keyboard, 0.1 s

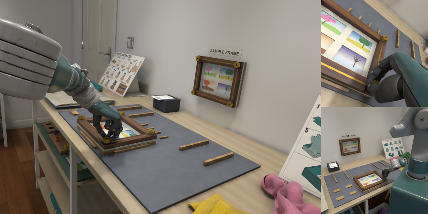R -150 323 722, 0 100 2, 86 -1 52, 0, tips 24 46 119, 22 56 124, 5 64 125, -10 43 56, -22 42 51. Base. Camera 1188, 3 27 96, 100 -10 0

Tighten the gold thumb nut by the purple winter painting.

> thumb -2 0 -1 index 0 -2 0 middle 0 1 2
